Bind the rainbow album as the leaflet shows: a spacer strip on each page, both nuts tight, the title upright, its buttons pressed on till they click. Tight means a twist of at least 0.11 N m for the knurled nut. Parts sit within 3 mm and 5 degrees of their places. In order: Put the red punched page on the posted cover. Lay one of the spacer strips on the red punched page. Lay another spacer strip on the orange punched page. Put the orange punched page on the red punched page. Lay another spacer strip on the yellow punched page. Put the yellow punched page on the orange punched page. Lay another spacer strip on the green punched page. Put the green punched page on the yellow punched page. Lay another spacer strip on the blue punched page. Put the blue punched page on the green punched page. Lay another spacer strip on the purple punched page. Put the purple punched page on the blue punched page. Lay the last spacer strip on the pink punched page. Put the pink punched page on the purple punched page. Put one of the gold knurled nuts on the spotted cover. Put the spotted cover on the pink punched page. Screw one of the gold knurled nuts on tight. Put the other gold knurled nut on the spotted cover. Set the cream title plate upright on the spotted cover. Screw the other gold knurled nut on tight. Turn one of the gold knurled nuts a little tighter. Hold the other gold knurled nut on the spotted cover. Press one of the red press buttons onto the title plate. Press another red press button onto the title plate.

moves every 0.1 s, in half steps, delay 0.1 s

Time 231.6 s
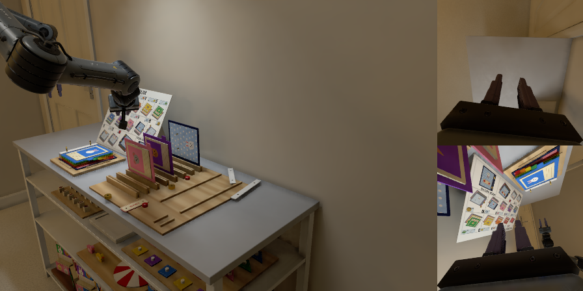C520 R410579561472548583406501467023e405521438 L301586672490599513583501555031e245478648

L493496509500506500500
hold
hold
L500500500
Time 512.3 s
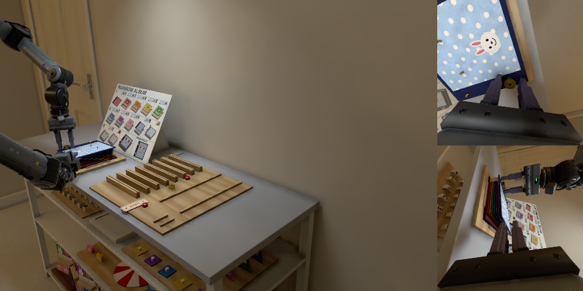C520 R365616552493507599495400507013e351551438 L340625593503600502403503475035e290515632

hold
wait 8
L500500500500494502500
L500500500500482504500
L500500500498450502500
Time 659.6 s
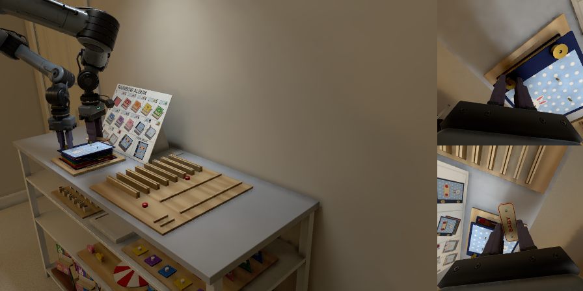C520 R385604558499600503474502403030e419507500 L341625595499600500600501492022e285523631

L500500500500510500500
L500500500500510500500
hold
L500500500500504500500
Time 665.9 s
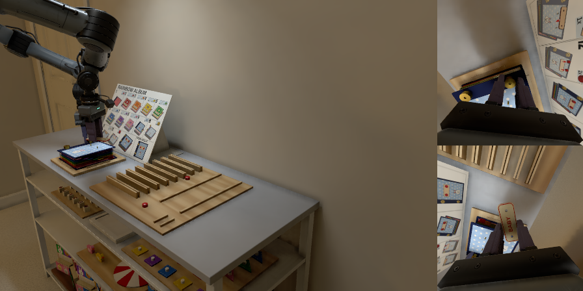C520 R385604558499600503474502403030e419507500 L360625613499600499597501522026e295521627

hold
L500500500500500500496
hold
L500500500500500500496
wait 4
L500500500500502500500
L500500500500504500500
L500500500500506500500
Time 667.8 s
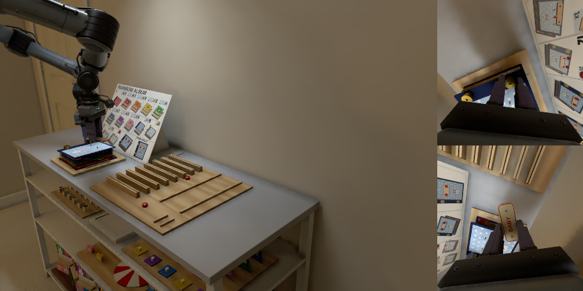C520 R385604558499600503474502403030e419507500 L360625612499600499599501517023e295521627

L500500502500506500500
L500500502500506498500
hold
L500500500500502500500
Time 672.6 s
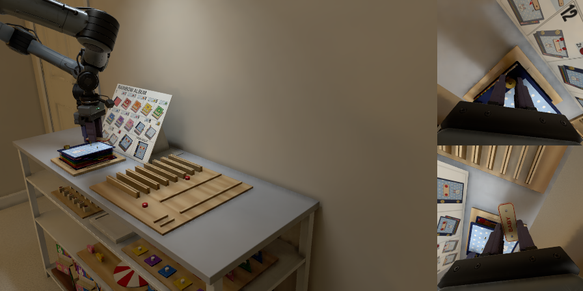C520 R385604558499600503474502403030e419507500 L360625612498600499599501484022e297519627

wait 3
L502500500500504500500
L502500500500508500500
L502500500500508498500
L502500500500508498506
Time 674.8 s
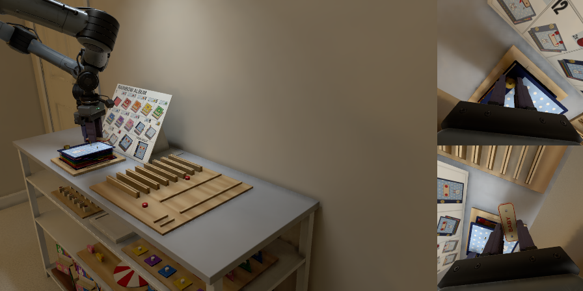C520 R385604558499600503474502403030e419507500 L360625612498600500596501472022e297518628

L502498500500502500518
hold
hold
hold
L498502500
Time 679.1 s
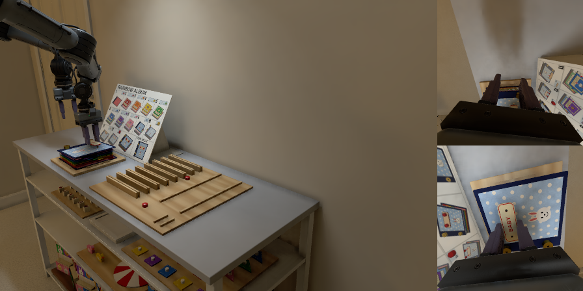C520 R367620593505600498428502430030e389519537 L334601629500600499587501550040e268506646

R502506500
R502504500
R500502500
R500502500
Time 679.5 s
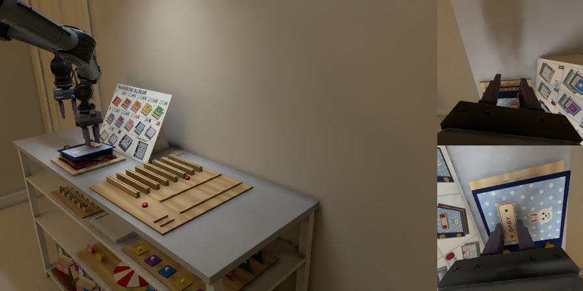C520 R367621593505600498428502430030e389520537 L334601629500600499587501550040e268506646

hold
hold
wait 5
R500502500
hold
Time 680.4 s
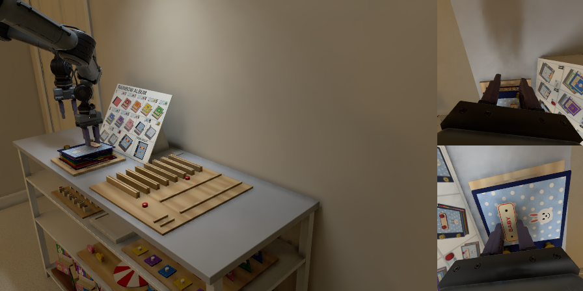C520 R367622593505600498428502430030e388520537 L334601629500600499587501550040e268506646

R498504500
hold
R500500500
hold
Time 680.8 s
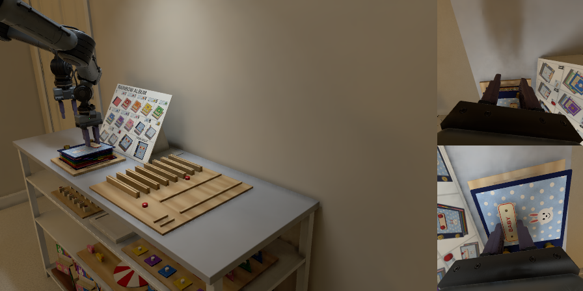C520 R367622593505600498428502430030e388520537 L334601629500600499587501550040e268506646

hold
hold
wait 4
R498500502
hold
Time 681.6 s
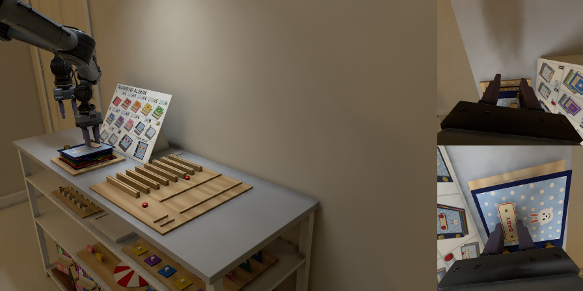C520 R367622593505600498428502430030e388520537 L334601629500600499587501550040e268506646

R500502500
hold
hold
R500502500
R500504500
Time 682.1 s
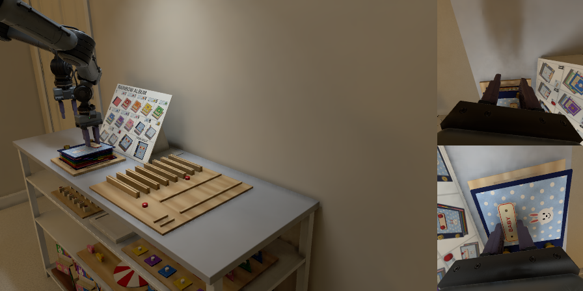C520 R367622594505600498428502430030e388520537 L334601629500600499587501550040e268506646

R500504500
hold
R500504500
hold
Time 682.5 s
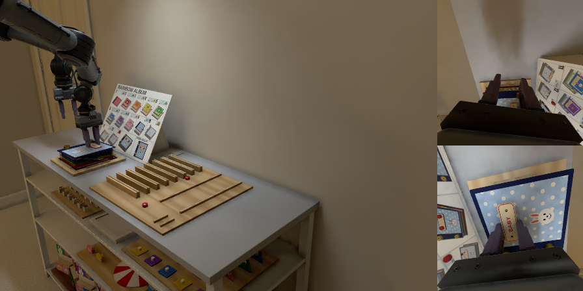C520 R367623593505600498428502430030e387521537 L334601629500600499587501550040e268506646

R500504500
hold
hold
hold
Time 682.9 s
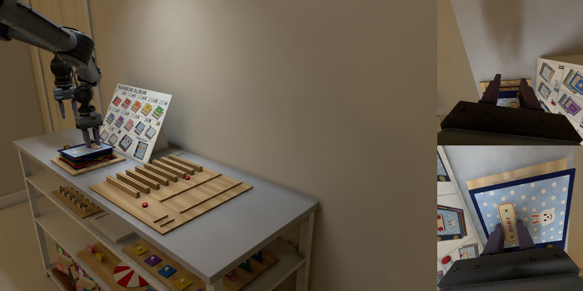C520 R367624593505600498428502430030e387521537 L334601629500600499587501550040e268506646

hold
hold
R500502498
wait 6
R502502498
hold
hold
R500502498500500500515
hold
hold
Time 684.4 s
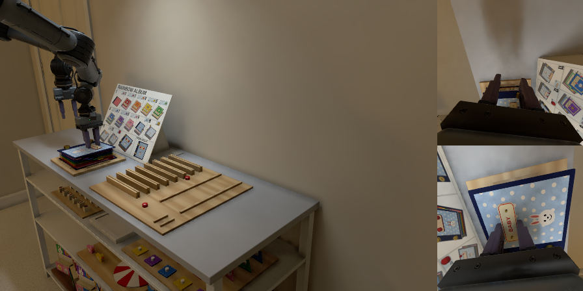C520 R367624593506600498428502430030e387521537 L334601629500600499587501550040e268506646

hold
hold
hold
hold
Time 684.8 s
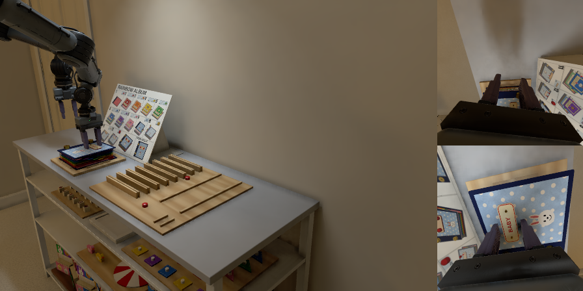C520 R367624593505600498428502430045e387521537 L334601629500600499587501550040e268506646

hold
hold
hold
hold
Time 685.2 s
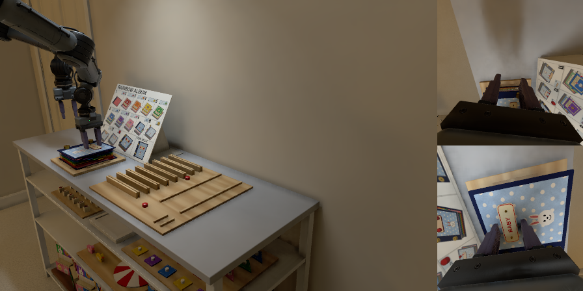C520 R367624593505600498428502430045e387521537 L334601629500600499587501550040e268506646

hold
R500494500
R500488500
R502480500
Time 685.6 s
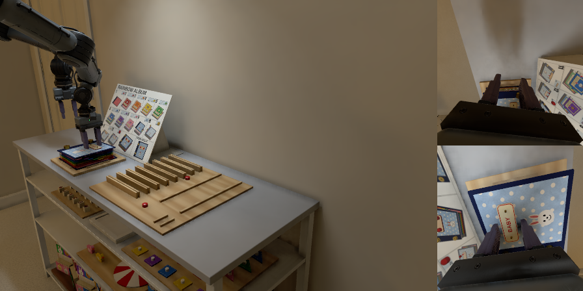C520 R367623593505600498428502430045e388521537 L334601629500600499587501550040e268506646

R500474496502496500503
R497470490502492502500
R497466484502490504497
R496462480502486504500
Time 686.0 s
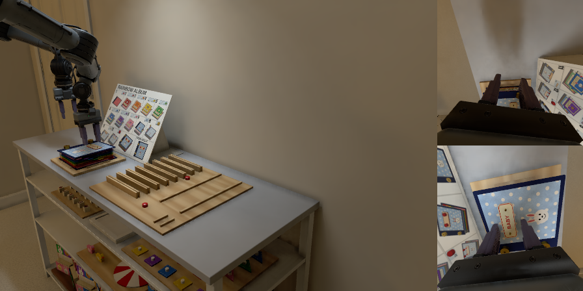C520 R367617591505600499431503427045e394518534 L334601629500600499587501550040e268506646

R498462476502484504500e538474481
R498466480503484506497e537466487
R496474482502486504500e529468489
R495484486502492502497e519478492
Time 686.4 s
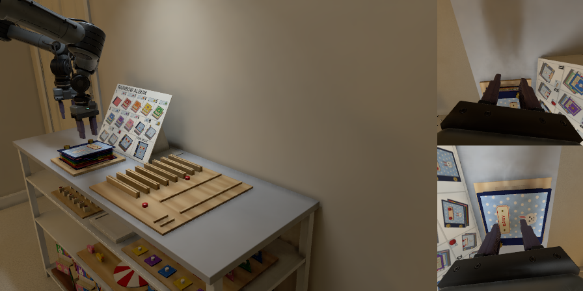C520 R367610587502600502439503421042e400514531 L334601629500600499587501550040e268506646

R497490490500496502500
R500496496500498502497
hold
hold
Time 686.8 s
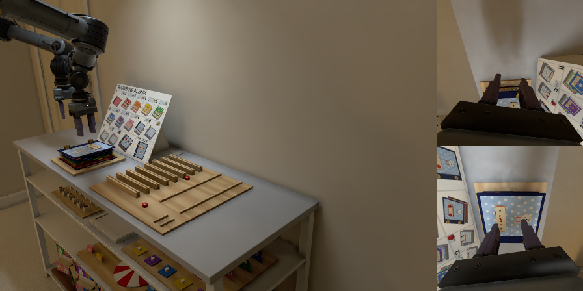C520 R366608585500600503443503418039e403511529 L334601629500600499587501550040e268506646

hold
hold
R500500500500500500497
hold
hold
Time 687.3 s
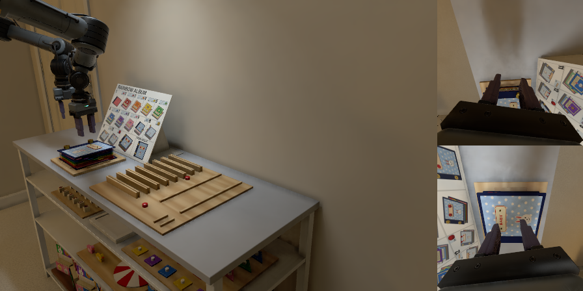C520 R366608585500600503443503418042e403511529 L334601629500600499587501550040e268506646

B500497500
B499487500
B498473500
B498460500
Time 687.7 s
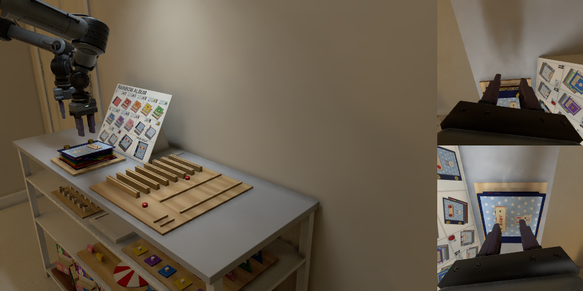C520 R368608583500600503443503418039e407511525 L336601627500600499587501550040e271506642

B498450501
B497444501
B497441501
B497443500
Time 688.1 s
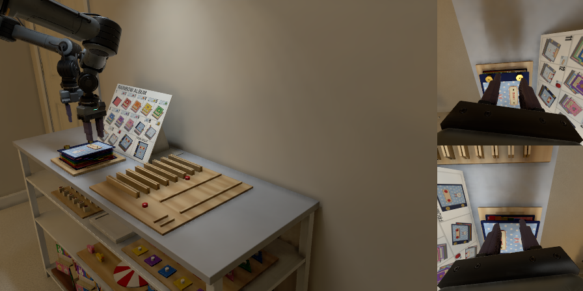C520 R382608568500600503443503418039e418511512 L350601612500600499587501550040e283506629

B497447500
B497456501
B498467501
B499480500
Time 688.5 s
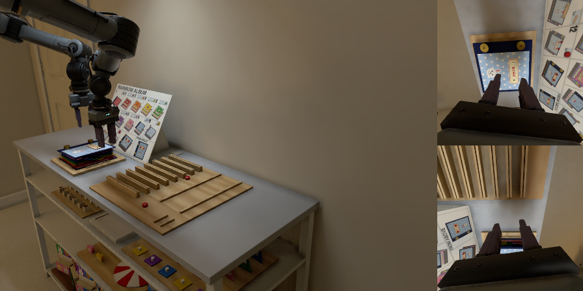C520 R399608549500600503443503418039e437511492 L367602592500600499586501550040e301506609

B500491499
B501492492
B504482480
B506467467
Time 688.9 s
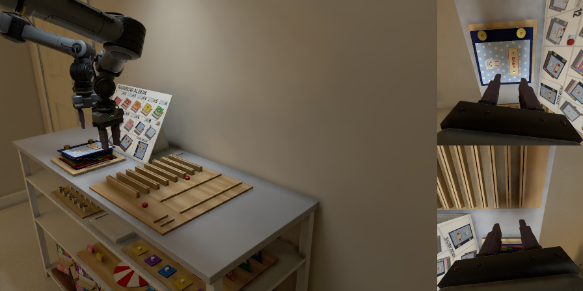C520 R403608545500600503442503419039e441511486 L372601589499600499587501549040e309506606

B507454456
B508446448
B509442443
B509441441
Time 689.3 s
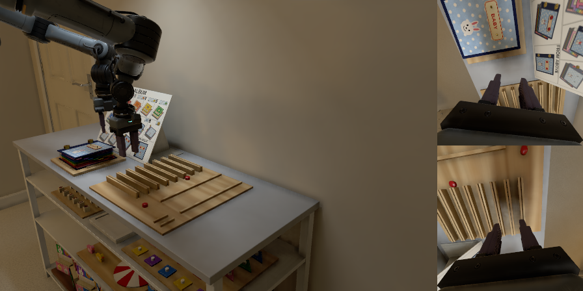C520 R430608520501600503431503428039e459511454 L405601568500600499593501536040e348506593

B508442443
B507448448
B507456456
B506467467
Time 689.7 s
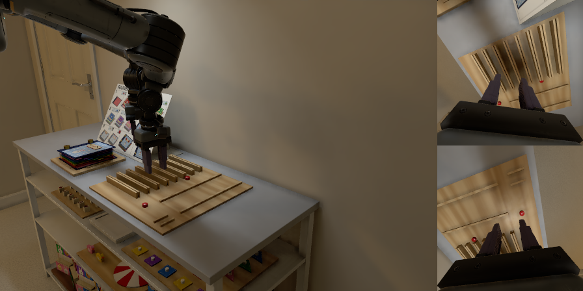C520 R455608485501600503419503441039e472511418 L439601537499600499598501519040e385506573

B503479479
B501492491
hold
hold
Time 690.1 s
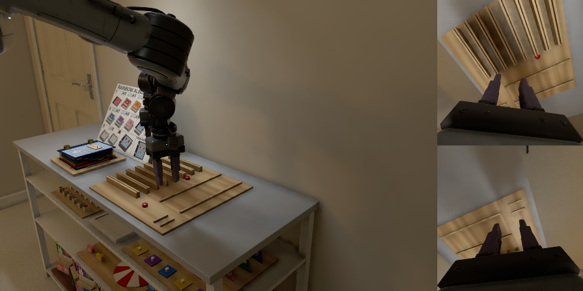C520 R461608474501600503416503445039e475511409 L448602526499600499599501514040e393506568

hold
hold
hold
hold
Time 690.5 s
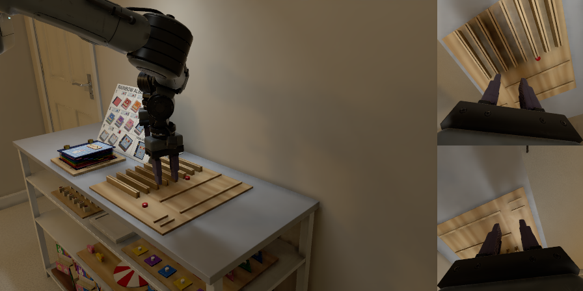C520 R461608475501600503416503445039e474511409 L448601527499600499599501514040e393506568

R489508509500496500500 L510510505500492500500
R477518516500494500500 L521520510500484500500
R468524523500492500500 L527526514500478500500
R464526525500490500503 L531528513500476500500
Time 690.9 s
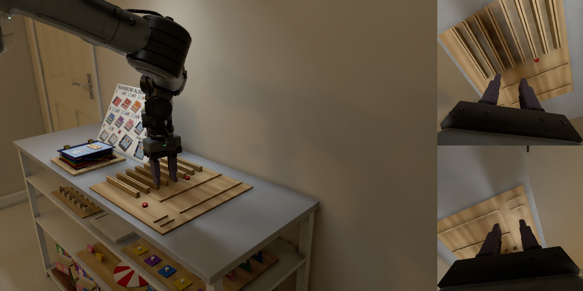C520 R458610477501600503418503443039e472513413 L451604529499600499598501522040e395508566

R462530527500490500500 L538532517500472500500
R461534531500490500500 L542534518500470500503
R459534534500488500500 L542536520500470500500
R461534531500488500503 L542536520500470500500
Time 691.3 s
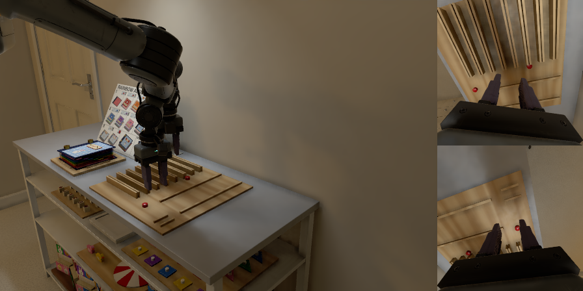C520 R449617484501600503423502436043e466517422 L459612533499600498590502543040e400512560

R466532527500490500497 L538538517500472500500
R472530521500492500500 L535536513502474498496
R477528516502494500500 L529534512502476498500
R483526513 L523530510500482500500
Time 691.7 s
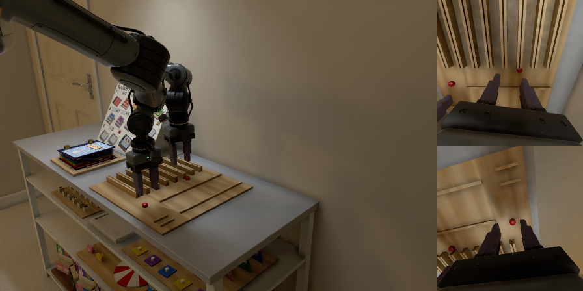C520 R442624489500600503428502431042e460521428 L467620536499600499579501561043e405516552

R489520511500498500500 L517528509500486500496
R492516505500498500497 L515526509500490500500
R494510503 L508522505500494500500
R498506502 L506516501502496498500
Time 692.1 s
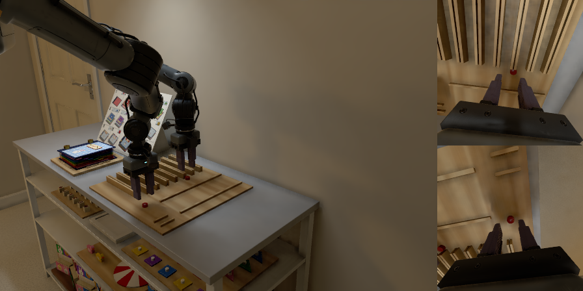C520 R440629491500600503429502430036e457523430 L471626538499600498573502569036e409518546

R498502502 L504512502502496498500
L502508502500498500500
hold
hold
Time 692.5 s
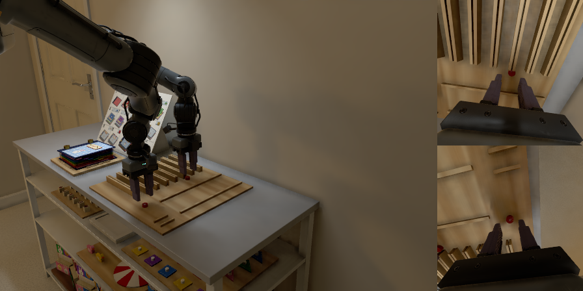C520 R439629491500600503429503430036e456523430 L471629539500600498571501570036e409519544

hold
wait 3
R500500502
hold
hold
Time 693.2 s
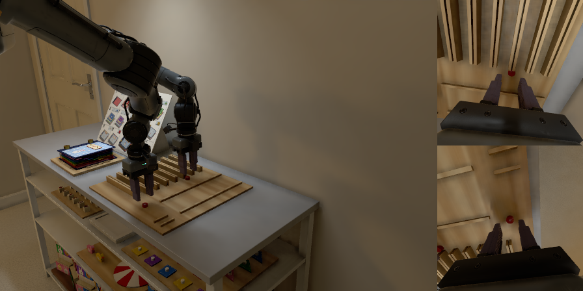C520 R440629491501600503429503430036e456523430 L471629539500600499571501570036e409519545

hold
R500500500500500500503 L500500500500500500503
R500504500 L500504500
R500508500 L500510502
R500510498 L498512502
R500510498500500500503 L500512500500500500496
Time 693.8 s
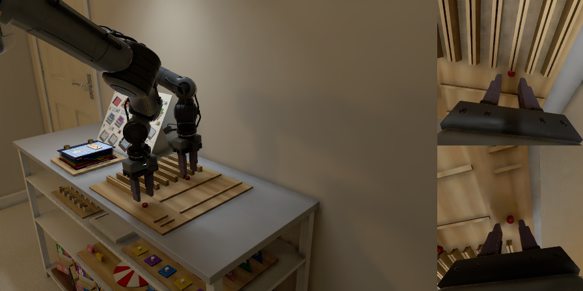C520 R440630491500600503429503430036e456524430 L471630539500600499571501570039e409520543

R500510498500500500497 L502510500
R500510498 L500510502
R500510498 L498512502500500500495
R500510500500500500497 L498512502500500500497
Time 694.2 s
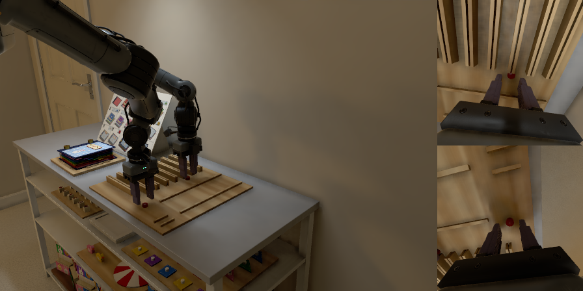C520 R440632491500600503429503430039e455524430 L471632539500600498571501570035e410521542

R500508500 L500510500
R500508500 L500510502
R500510500 L500510502
R500508500 L500510502
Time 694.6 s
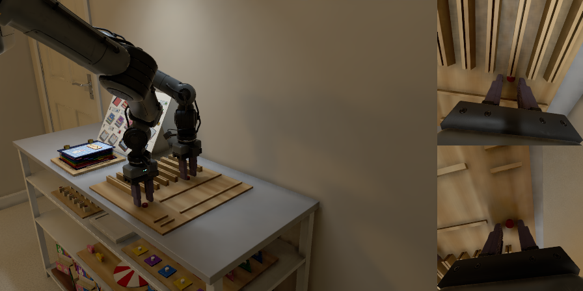C520 R440635491500600503429502430036e454526431 L471635539500600498571501570032e411522539

R500506500500500500497 L500510500
R500506498 L500506500
L500504500
L500502502
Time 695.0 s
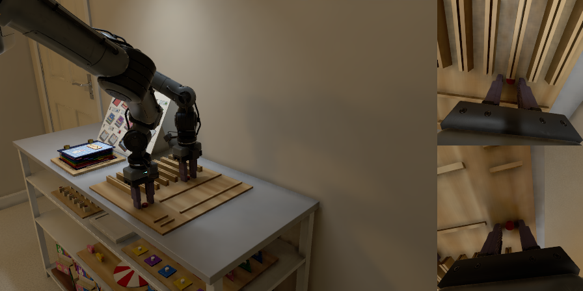C520 R440636491500600503429502430033e453526431 L471637540500600498571501570032e411523537

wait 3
R500500500500500500495 L500500500500500500495
hold
hold
L500500500500500500495
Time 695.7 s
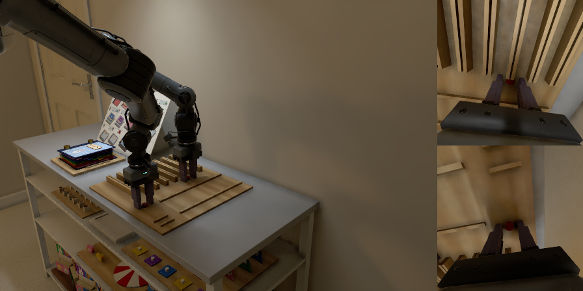C520 R440636491500600503429502430033e453526431 L471637540500600498571501570027e411523537

hold
R500500500500500500495 L500500500500500500495
hold
R500500500500500500495 L500500500500500500495
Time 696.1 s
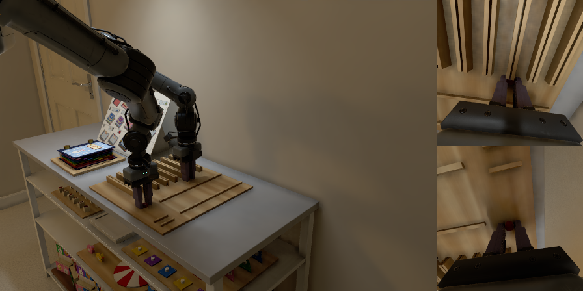C520 R440636491500600503429502430023e453526431 L471637540500600498571501570018e411523537

hold
R500500500500500500495 L500500500500500500495
hold
R500500500500500500495
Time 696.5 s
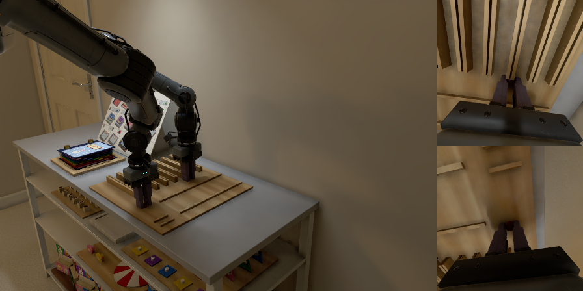C520 R440636491500600503429502430017e453526431 L471637540500600498571501570017e411523537

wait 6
R500492500 L500496500
R502484500 L502490500
R506478497 L504484500
R510474495500502500500 L502478496
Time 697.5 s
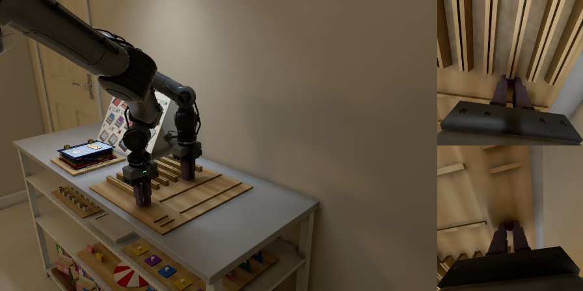C520 R440634491500600503429503430017e455525430 L471635540500600498571501570017e411522539

R519470488500508500500e525482488 L499470494
R527468484500512500500 L497464494500502500500
R540468476500516500500 L491458493500506500500
R548468472498518502500 L483458491500508500500
